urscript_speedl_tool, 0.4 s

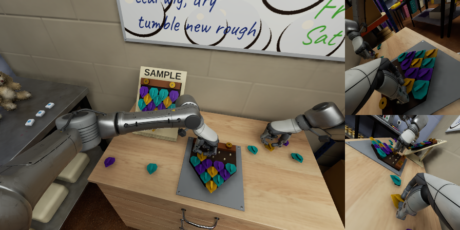R 431 618 453, -6 100 -3, -95 -5 31, 2, tips 18 37 122, 19 65 124, 7 47 80, -11 43 71. L 125 606 399, -13 99 -5, -97 -11 23, 0, tips 18 -39 122, 20 -58 122, 7 -48 68, -11 -47 60. Base. Camera 637, 0 69 72, 100 0 0

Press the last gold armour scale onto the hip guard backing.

speedl(in_tool([-0.001, 0.000, 0.001, 0.00, 0.00, 0.00]), a=5) # right
rq_move(255) # right
set_thumb([0.001, 0.001, 0.000]) # right
set_index([0.003, -0.006, 0.001]) # right
set_middle([0.000, 0.000, 0.000]) # right
set_ring([0.000, 0.000, 0.000]) # right
speedl(in_tool([0.003, 0.005, -0.038, 0.00, 0.00, 0.00]), a=5) # left
rq_move(253) # left
set_thumb([-0.002, 0.019, 0.004]) # left
set_index([-0.002, -0.019, 0.006]) # left
set_middle([0.000, 0.000, 0.000]) # left
set_ring([0.000, 0.000, 0.000]) # left
set_base([0.000, 0.000, 0.000])
